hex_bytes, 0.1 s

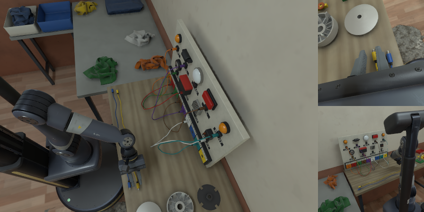R -65 862 112, 20 71 -67, -96 1 -29, 23. Base. Camera 925, 4 86 52, 100 -4 0

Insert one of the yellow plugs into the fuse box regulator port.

7AD809865800800800CB5800800800
